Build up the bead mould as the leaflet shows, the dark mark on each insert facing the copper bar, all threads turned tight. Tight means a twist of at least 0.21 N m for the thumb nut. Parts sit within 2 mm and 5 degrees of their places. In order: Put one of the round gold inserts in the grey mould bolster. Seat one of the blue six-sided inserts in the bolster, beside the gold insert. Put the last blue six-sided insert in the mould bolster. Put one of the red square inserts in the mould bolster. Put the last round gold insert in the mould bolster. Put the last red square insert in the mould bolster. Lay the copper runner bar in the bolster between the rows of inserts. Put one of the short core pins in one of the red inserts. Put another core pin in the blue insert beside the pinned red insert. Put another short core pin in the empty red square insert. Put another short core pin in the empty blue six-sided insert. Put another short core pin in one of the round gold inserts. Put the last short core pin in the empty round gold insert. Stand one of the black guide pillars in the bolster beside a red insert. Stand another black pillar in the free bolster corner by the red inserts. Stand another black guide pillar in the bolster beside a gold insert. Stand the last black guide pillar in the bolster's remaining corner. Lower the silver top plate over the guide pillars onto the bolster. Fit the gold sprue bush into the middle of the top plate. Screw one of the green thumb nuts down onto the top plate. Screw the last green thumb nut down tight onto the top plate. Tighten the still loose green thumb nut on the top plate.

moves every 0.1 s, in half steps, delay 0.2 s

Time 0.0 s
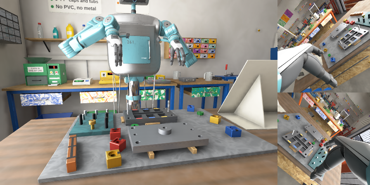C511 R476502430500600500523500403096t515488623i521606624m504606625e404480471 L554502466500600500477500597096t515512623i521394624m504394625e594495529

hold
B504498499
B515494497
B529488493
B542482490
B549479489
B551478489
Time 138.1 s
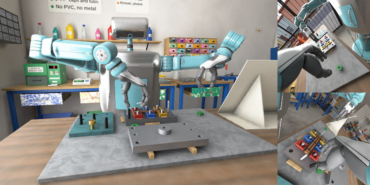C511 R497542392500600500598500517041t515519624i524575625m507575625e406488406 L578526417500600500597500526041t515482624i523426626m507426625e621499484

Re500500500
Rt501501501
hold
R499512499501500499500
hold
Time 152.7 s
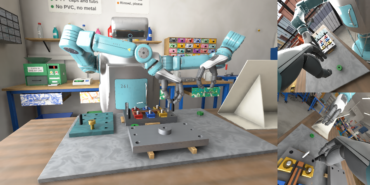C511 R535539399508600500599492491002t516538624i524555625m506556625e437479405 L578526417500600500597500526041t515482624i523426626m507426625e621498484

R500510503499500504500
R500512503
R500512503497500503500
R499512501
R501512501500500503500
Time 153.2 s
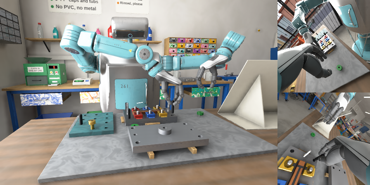C511 R535542399505600499599494491002t516538624i524555625m506556625e438479405 L578526417500600500597500526041t515482624i523426626m507426625e621498484

R501512501
R500512500
R500510500t499509497i498494498
R500512500
R500512500
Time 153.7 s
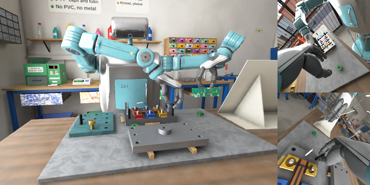C511 R535545399504600499600496491002t516538624i524555625m506556625e439481405 L578526417500600500597500526041t515482624i523426626m507426625e621498484

R500512500
R500508500
hold
hold
hold
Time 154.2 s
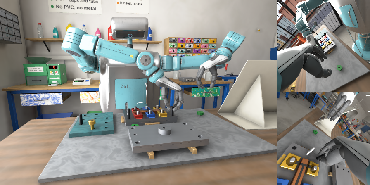C511 R535547399504600499600496491002t515538624i524554625m506556625e439482404 L578526417500600500597500526041t515482624i523426626m507426625e621498484

R500500500500498500500t500505499i499498499m500497499
R500502500t501500500i500499500m500499500
Rt500499500i500501500m500501500
R499498499500502500500t500499500i500502500m500502500
R499484499t500498500i500503500m500503500
R497468500t500497500i500503500m500503500e494478506
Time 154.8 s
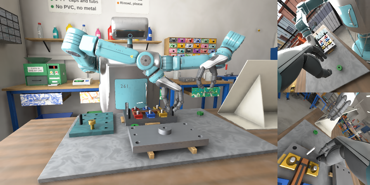C511 R535547399504600500600496492005t515536624i524556626m506557626e439482404 L578526417500600500597500526041t515482624i523426626m507426625e621498484

R487456499500498500500t500492500i500508500m500507500
R473454496499492501500t500494500m500505500
R445468490499486501500t500496500
R418486483499480501500i500502500
R397498479501474501500e402528493
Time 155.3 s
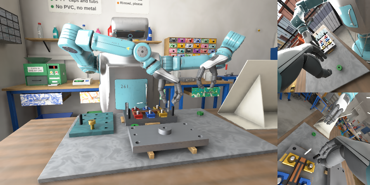C511 R529538398504600499600496497020t515529624i524564626m506564626e432479405 L578526417500600500597500526041t515482624i523426626m507426625e621499484

R385500479500470503500
R383500479500470503500
R383502479500470503500
R381502478500470503500e418534517
R381502478501470504500e422522524
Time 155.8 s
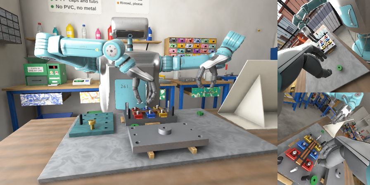C511 R500537393503600499598497522020t515529624i524565626m506564626e407488405 L578526417500600500597500526041t515482624i523426626m507426625e621499484

R381500478501470504500e432520526
R381502478500470503500e441518526
R381502478500470503500e449514526
R383502479501470504500e455512526
R388500479501472504500e465510521
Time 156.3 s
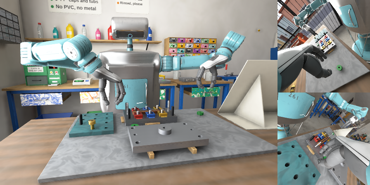C511 R469538388502600499588499547020t515529624i524565626m506564626e389494412 L578526417500600500597500526041t515482624i523426626m507426625e621498484

R400506479500474503500e472512517
R425526485500480503500e482510513
R453546490500488503500e489518506
R477552494500494503500e496520501
R492552497e499520499
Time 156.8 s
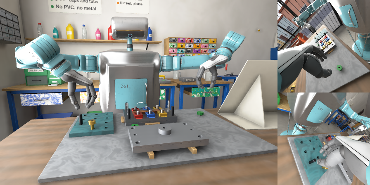C511 R446542384501600500577500564020t515529624i524565626m506564626e382497417 L578526417500600500597500526041t515482624i523426626m507426625e621498484

R499532499
R500520503
hold
hold
hold
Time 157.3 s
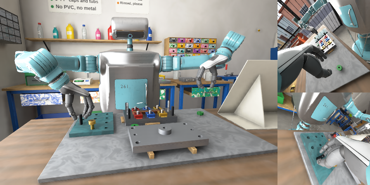C511 R445550384500600500577500564020t515529624i524565626m506564626e381500417 L578526417500600500597500526041t515482624i523426626m507426625e621499484

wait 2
R501500496t500506500i500494500m500494500
hold
Ri500494500m500494500
Rt500505500i499494500m500494500
Rt500505500i500494500m500494500
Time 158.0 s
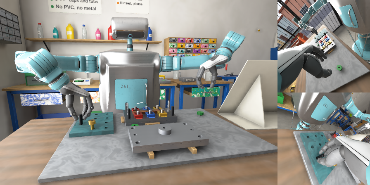C511 R445550383500600500577500564009t515534625i524559626m506558626e382500417 L578526417500600500597500526041t515482624i523426626m507426625e621499484

R501500499i500493500m500494500
Rt500503499i500498499m500498499
Rt500507497i498497498m500498497
R500500500t501512495i498496497m500496496
R500494500i498494497
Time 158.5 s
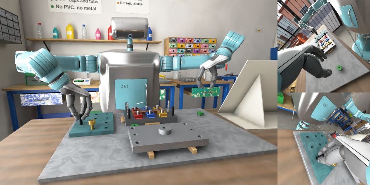C511 R445550383500600500577500564004t515536625i524555626m506554626e382500417 L578526417500600500597500526041t515482624i523426626m507426625e621499484

R500478500m500495498
R500458500t501510497
R506432503
R517414508
R544414521501500499500e521460490
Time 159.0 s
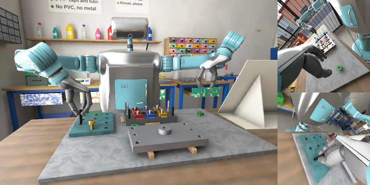C511 R446542384500600500577500564002t515538624i524556625m506554625e382497417 L578526417500600500597500526041t515482624i523426626m507426625e621499484

R572426532e534458483
R598454544503500500500
R612480549504500499500
R616494553e556490472
R616500553501500496500e564484473
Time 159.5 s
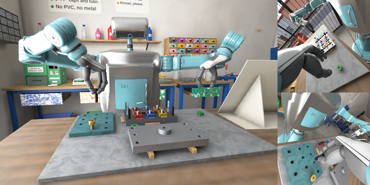C511 R466526392500600501577499564002t515538624i524556625m506554625e391490412 L578526417500600500597500526041t515482624i523426626m507426625e621499484

R619500553501500496500e572488473
R619500553503500497500e579492474
R619502553503500497500e586490479
R618500552501500496500e592486484
R618500552501500496500e598488490
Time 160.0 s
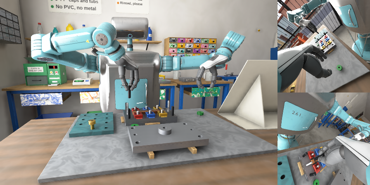C511 R497526406502600503576496564002t515538624i524556625m506554625e412486404 L578526417500600500597500526041t515482624i523426626m507426625e621499484

R618506552503502497500e600494496
R610522548503502497500e596504500
R596542542501500496500e585516503
R568554528501500496500
R541556515
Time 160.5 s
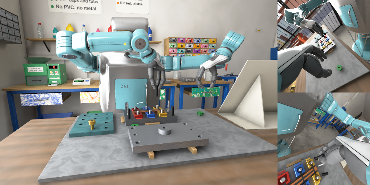C511 R526530419503600505576494564002t515538624i524556625m506554625e437486403 L578526417500600500597500526041t515482624i523426626m507426625e621499484

R518542507
R506522500
hold
R499504499
hold
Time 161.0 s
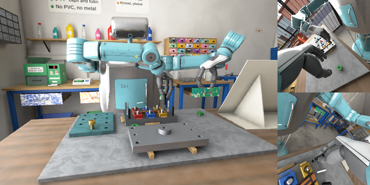C511 R531539421505600506577493564002t515538624i524556625m506554625e442490403 L578526417500600500597500526041t515482624i523426626m507426625e621498484

hold
hold
R500502500
R500506500497500500500
R500510500494500500500
R500510503493500501500
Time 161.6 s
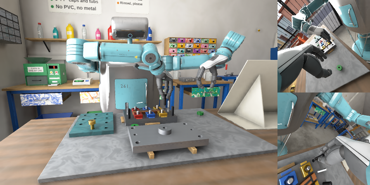C511 R531540421505600505577493564002t515538624i524556625m506554625e442491403 L578526417500600500597500526041t515482624i523426626m507426625e621498484

R500510503
R501512501496500501500
R500512500
R500512500497500500500
R500512500
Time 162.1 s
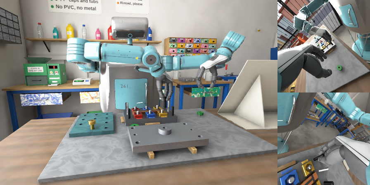C511 R531543421504600501577497564002t515538624i524556625m506554625e442490403 L578526417500600500597500526041t515482624i523426626m507426625e621498484

R500512500e500498500
R500512500
R500510500
R500510500
R500508500
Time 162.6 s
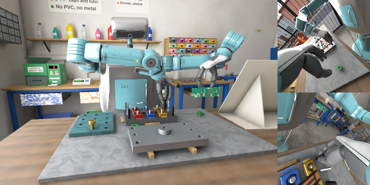C511 R532546421504600500577497564002t515538624i524556625m506554625e442491403 L578526417500600500597500526041t515482624i523426626m507426625e621499484

hold
hold
hold
R500500500500498500500t501507498i499495499m500497499 L499498496500496500500t500499500i500501500
Rt500502500i500499500m500499500 L494496489501490501500t500494499i500503499m500502499
Rt500499500i500501500m500501500 L486494472504476501500t500498500i500501500m500501500
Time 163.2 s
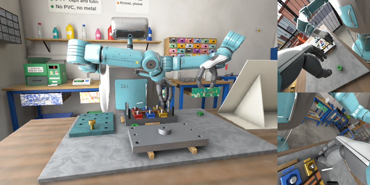C511 R531547421504600500576497565003t515538624i524556626m506554625e443492403 L578526416500600500596500527041t515481624i523426626m507426625e621499484

R499498499500502500500t500499500i500501500m500501500 L477496455507460504500t500495500i500503500m500502500
R499484499t500498499i500502499m500502499 L470498439510446504500t500502501i500499501m500500501
R499464499500502500500t500498500i500503500m500503500 L467500431513438504500i500499500
R496442493503508500500t500493500i500507500m500509500 L464500425514434503500
R487436482503518500500t500488500i499512500m500514500e476460504 L464500425513434501500t500501500e481476448
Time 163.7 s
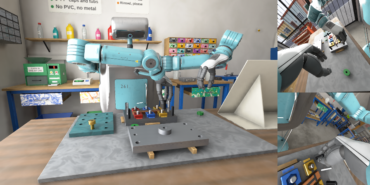C511 R531544421504600500577497564008t515535624i524559625m506557625e442490403 L571525404496600507580499561037t515479625i523427626m507427625e619497476

R477454463506534500500t500486500i499513500m500514500e458458503 L463500424514434500500
R467476448508548500500t500490500 L463500424516434499500
R457494435513560501500t500495500 L463504424517432497500
R456498428513566501500 L463510424518434496500
R455500427513568504500e442464513 L464532425517434494500
